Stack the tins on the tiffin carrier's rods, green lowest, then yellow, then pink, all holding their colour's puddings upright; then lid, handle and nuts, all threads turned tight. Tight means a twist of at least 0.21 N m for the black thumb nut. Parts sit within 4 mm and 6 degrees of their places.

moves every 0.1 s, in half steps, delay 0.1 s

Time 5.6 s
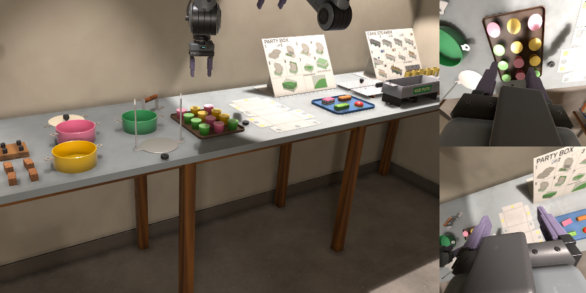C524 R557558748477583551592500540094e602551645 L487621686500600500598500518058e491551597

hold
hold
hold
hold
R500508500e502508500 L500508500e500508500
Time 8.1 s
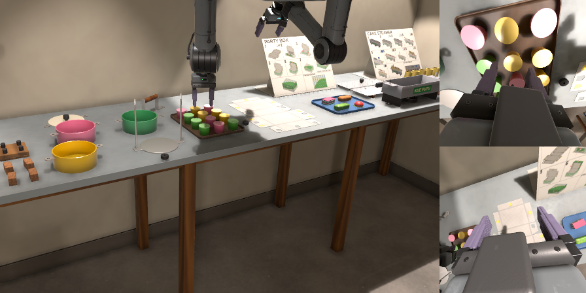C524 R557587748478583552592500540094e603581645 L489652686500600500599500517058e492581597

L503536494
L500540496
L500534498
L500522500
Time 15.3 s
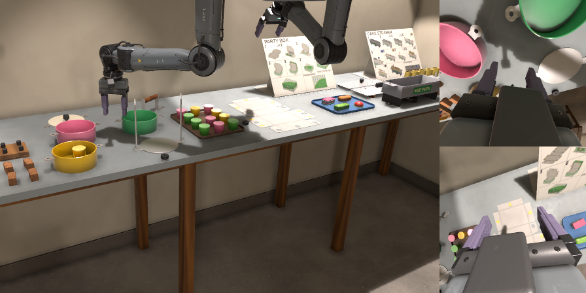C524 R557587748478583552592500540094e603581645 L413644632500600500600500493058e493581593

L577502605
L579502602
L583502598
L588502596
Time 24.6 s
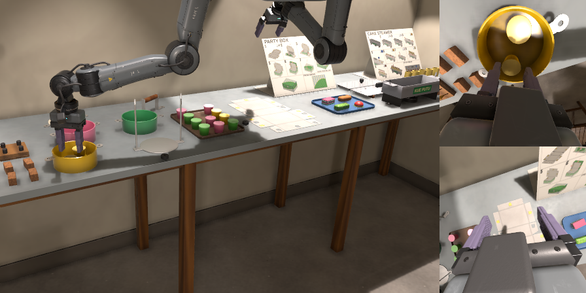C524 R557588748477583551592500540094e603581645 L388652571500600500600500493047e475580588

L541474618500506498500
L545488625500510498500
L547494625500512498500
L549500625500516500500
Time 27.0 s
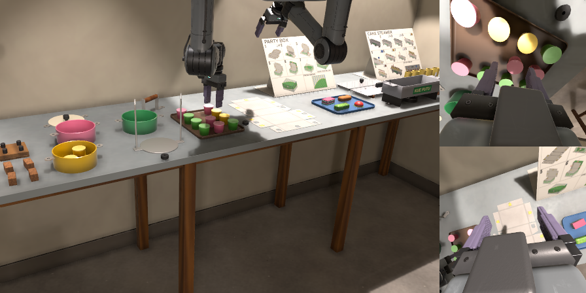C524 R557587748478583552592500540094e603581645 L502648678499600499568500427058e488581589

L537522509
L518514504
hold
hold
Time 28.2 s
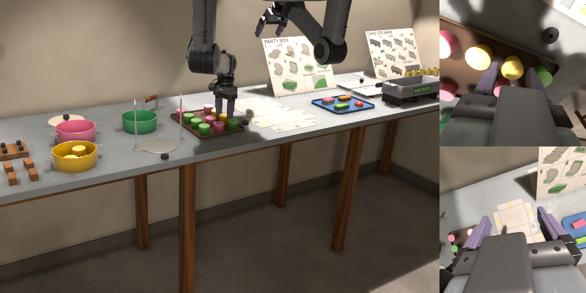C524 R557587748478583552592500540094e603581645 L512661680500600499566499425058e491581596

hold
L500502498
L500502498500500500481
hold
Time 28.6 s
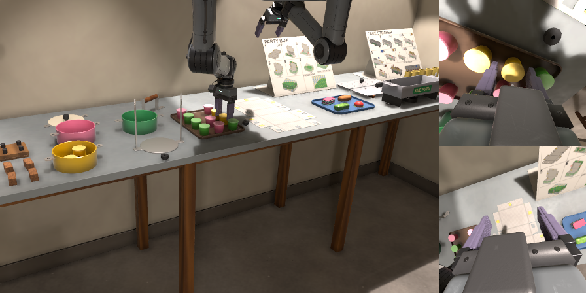C524 R557587748478583552592500540094e603581645 L512662680500600500566500425058e491581596

hold
hold
hold
hold
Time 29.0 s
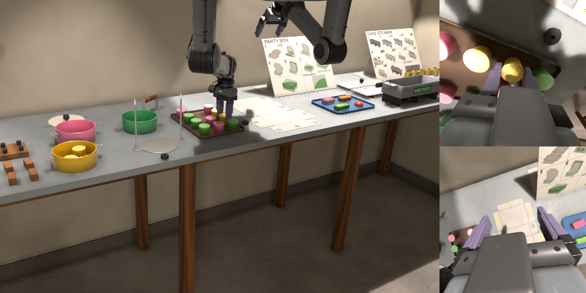C524 R557587748478583552592500540094e603581645 L512662680500600500566500425043e491581596

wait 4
L500474500
L496446500
L473428491
L443424483500502500500
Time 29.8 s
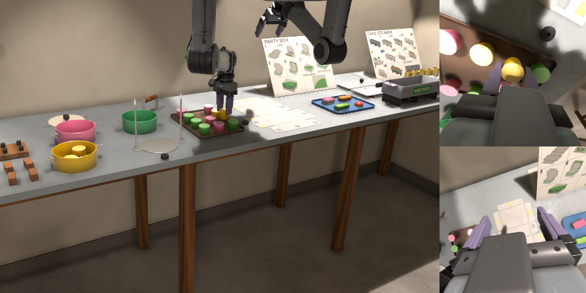C524 R557587748478583551592500540094e603581645 L511654680500600500566500425043e491581594

L412442472500504500500
L391466466500506500500
L381484463500510502500
L377490461500512502500
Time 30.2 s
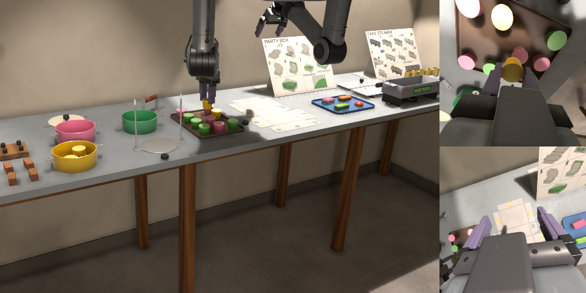C524 R557587748477583551592500540094e603581645 L491643673501600500563500422043e490581584

L377492461500514502500
L379496461500518500500
L379498459500520500500
L382498453498520502500
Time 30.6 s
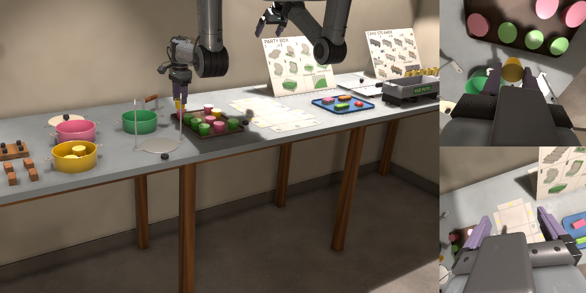C524 R557587748477583551592500540094e603581645 L464642664501600501553500415043e496580581

L384496445498518502500
L385496439500518502500
L392498434500520502500
L396498428500520500500
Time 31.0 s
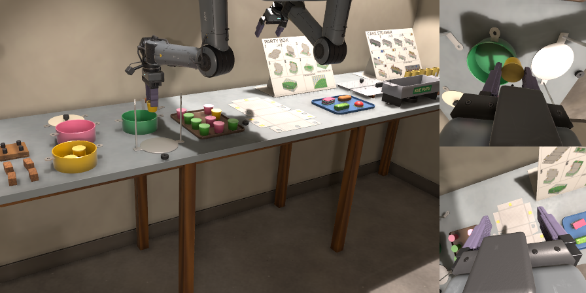C524 R557587748477583552592500540094e603581645 L438641651500600500540500408043e500580586

L401496423500520500500
L405496417500520502500
L410498409500520502500
L414496406500520500500
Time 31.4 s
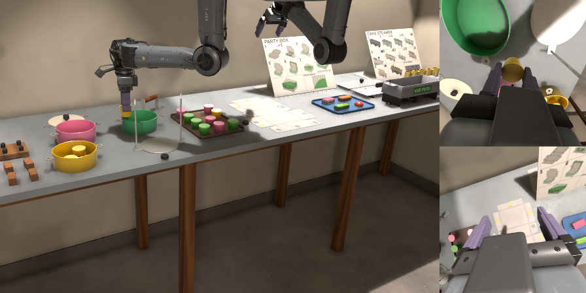C524 R557587748477583552592500540094e603581645 L417641633500600500525500403043e496581594

L421496402498518500500
L425498397498518502500
L429498393500520502500
L429500393500520500500e443494485
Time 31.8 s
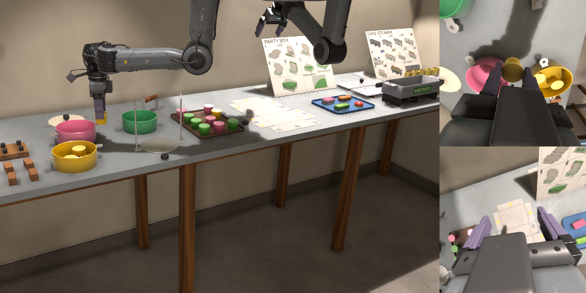C524 R557587748477583552592500540094e603581645 L400640611500600500510500400043e486581597

L429502397500516500500
L433504398498514502500
L442508408498512502500
L453514425500508500500
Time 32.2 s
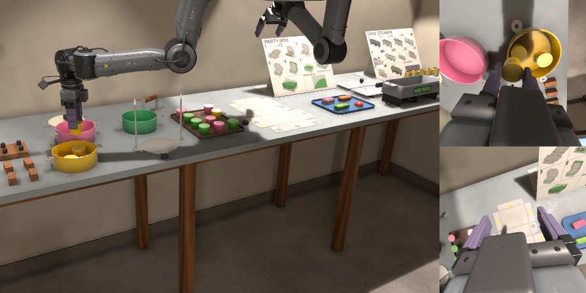C524 R557588748477583551592500540094e603581645 L385641588500600500497500400043e472579592

L466520451500506500500
L481520470
L493512487
L498504498
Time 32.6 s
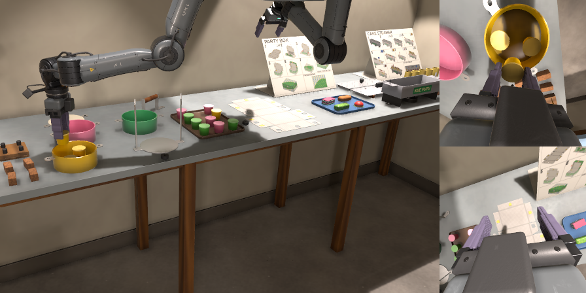C524 R557588748477583551592500540094e603581645 L378645578501600500493500400043e463576583

hold
hold
L500518500
L500540500
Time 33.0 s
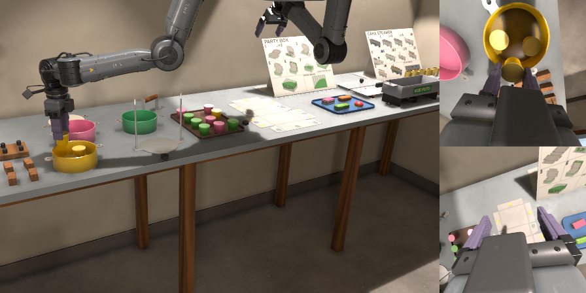C524 R557587748478583552592500540094e603581645 L378646578500600500494500400043e463576583

L498558500500502500500
L498566500
L500554498500500502500
L502536500500500502510
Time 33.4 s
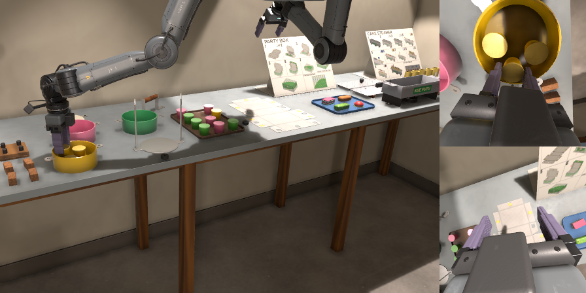C524 R557587748478583551592500540094e603581645 L378659578501600500493500400043e460574578

L500516500500500500504
hold
hold
hold
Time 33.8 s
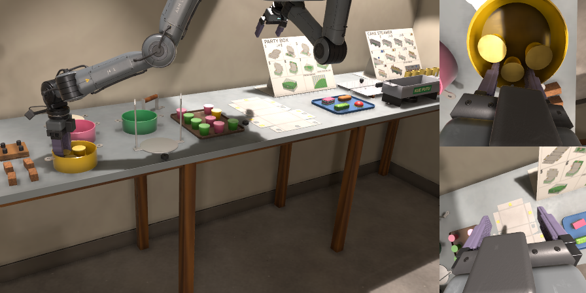C524 R557587748477583552592500540094e603581645 L378662578500600500493500400053e458573576

hold
L500500500
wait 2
L500472502
L501442506500500500511
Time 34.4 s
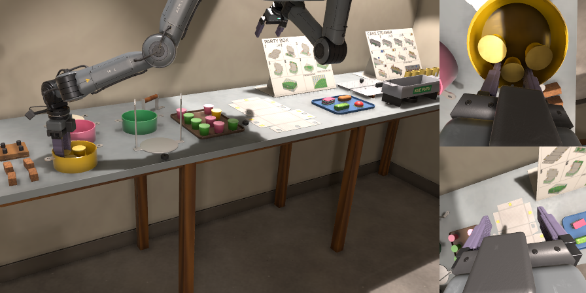C524 R557587748478583552592500540094e603581645 L378662578500600500493500400047e458573576

L515424530
L533422557
L550446591
L560476610
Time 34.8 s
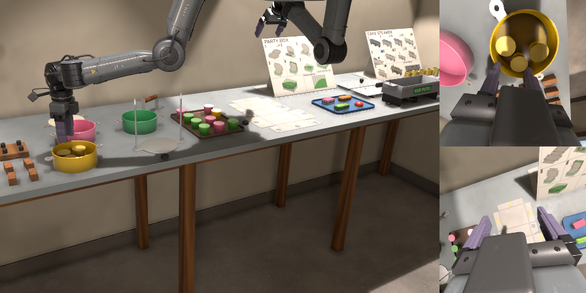C524 R557588748478583552592500540094e603581645 L381647584500600500493500400054e466577584

L572494615
L580500612
L589504606
L593504599
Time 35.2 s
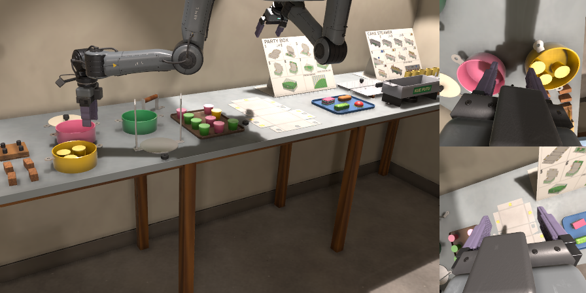C524 R557587748478583552592500540094e603581645 L397644609500600499493499400058e480580594

L598502593502500500500
L600502591
L602504588
L605504586
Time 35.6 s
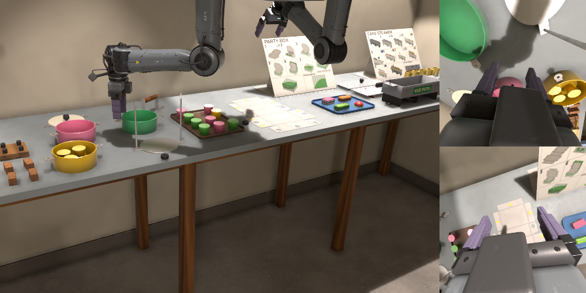C524 R557587748478583552592500540094e603581645 L418644630500600500493500400058e495581592

L607502584
L607502582
L607504582
L607502580
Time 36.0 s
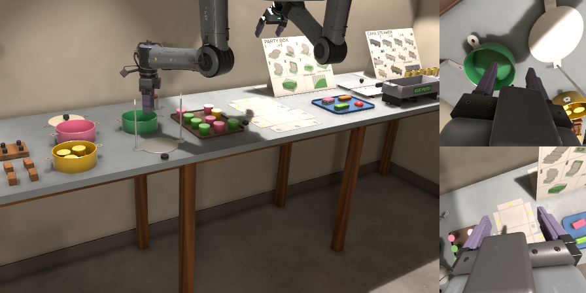C524 R557587748478583551592500540094e603581645 L442645649500600500493500400058e499580584

L609504580
L609504580
L607504580
L607506580
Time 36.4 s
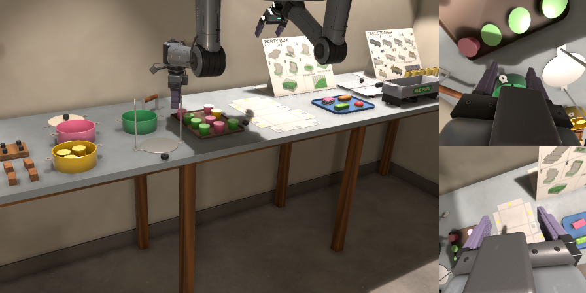C524 R557588748478583552592500540094e603581645 L466645667500600500493500400058e493580583

L607510580
L603512578
L592514569
L577516557
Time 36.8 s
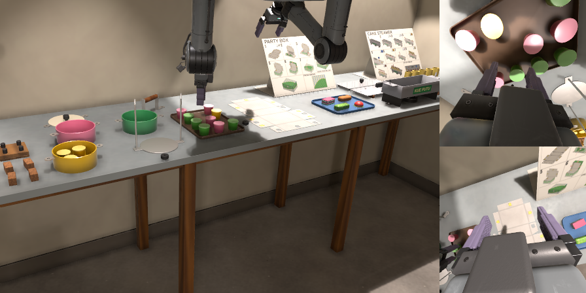C524 R557587748478583552592500540094e603581645 L490648684500600500493500400058e488581596

L555518541
L534520525
L515514511
hold
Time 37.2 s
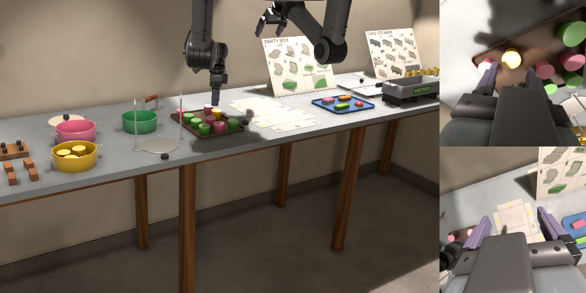C524 R557587748478583552592500540094e603581645 L503652694500600500493500400058e488580607

hold
hold
hold
L500512500e504502498
L502524500
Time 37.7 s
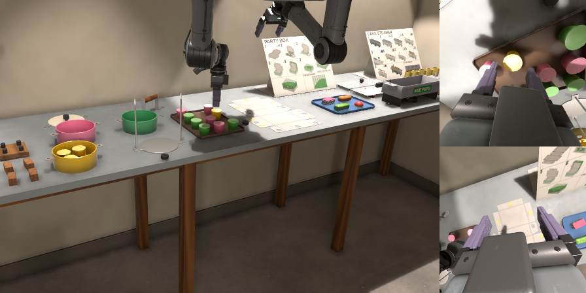C524 R557587748478583552592500540094e603581645 L503652694500600500493500400058e488580608

L504534498
L500540500
L498534502
L500520502
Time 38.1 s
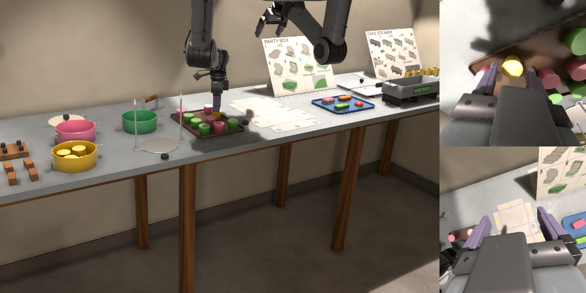C524 R557587748478583552592500540094e603581645 L504659694500600500493500400058e488580609

L502508500
hold
hold
L498500500500500500482
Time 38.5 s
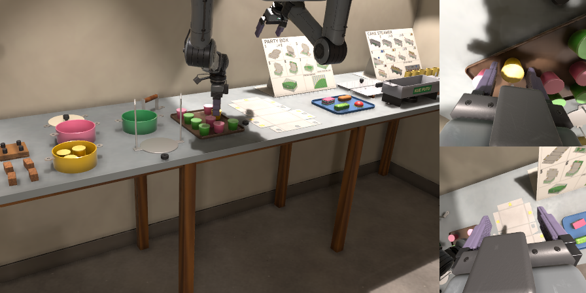C524 R557587748478583552592500540094e603581645 L504662695500600500493500400058e488580610

hold
L500500500
hold
hold
hold
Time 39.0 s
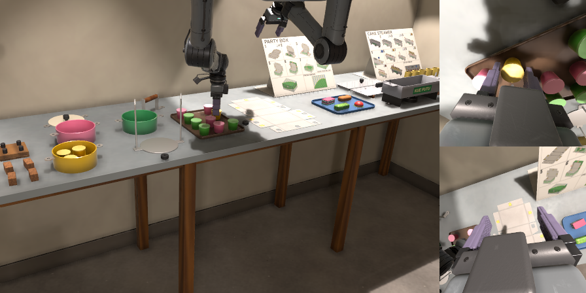C524 R557587748478583552592500540094e603581645 L504662694500600500493500400044e488580610

hold
hold
L500500500500500500496
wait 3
L500474500
L494448495
L468442479
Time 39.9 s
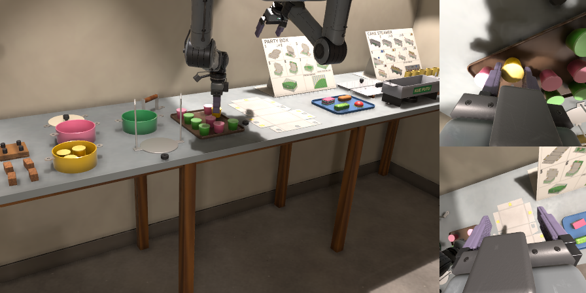C524 R557587748478583552592500540094e603581645 L504658694500600500493500400043e488580609

L438450458
L411466442
L396484432
L390492428
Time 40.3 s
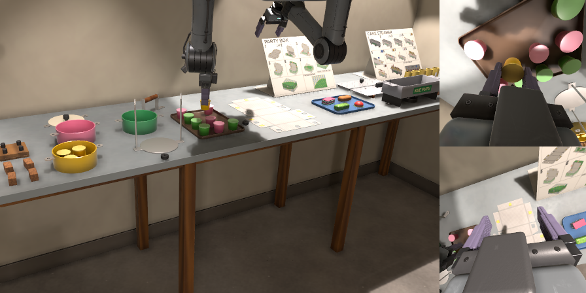C524 R557587748477583551592500540094e603581645 L489649684500600500493500400043e488581598

L390494428
L392494428
L392494430
L392496428
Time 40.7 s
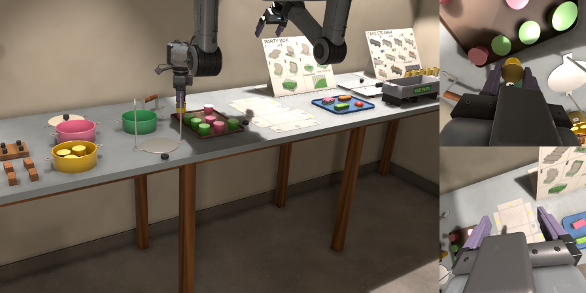C524 R557587748477583551592500540094e603581645 L465647668500600500493500400043e492581586

L392496428
L394496426
L394496426
L397496422
